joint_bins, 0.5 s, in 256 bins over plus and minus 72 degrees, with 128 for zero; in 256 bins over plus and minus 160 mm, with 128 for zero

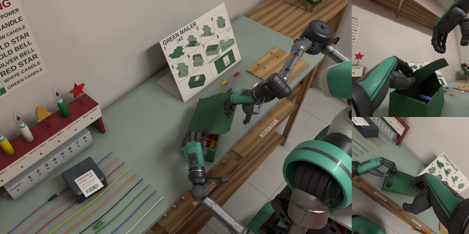R joints 111 11 -84 113 70 -95 93, 385 107 229, -4 0 -100, 99 13 -4, 48, tips 15 15 124, 21 78 126, 4 78 125, -12 79 122, -28 81 110. L joints -8 24 12 112 130 -45 -62, 465 192 132, 42 -86 -27, -59 -3 -81, 0, tips 18 -43 124, 22 -58 125, 4 -56 121, -13 -56 120, -27 -58 109. Torso joints 220. Base. Camera 9 809 1142, 45 -46 -76, -72 -69 0

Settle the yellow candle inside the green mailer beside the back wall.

119 160 112 160 99 150 120 84 129 137 127 128 122 127 128 124 128 128 123 128 128 123 128 127 137 126 131 130 138 143 0 126 129 129 128 128 128 128 128 128 128 130 127 128 128 128 128 128 128 128
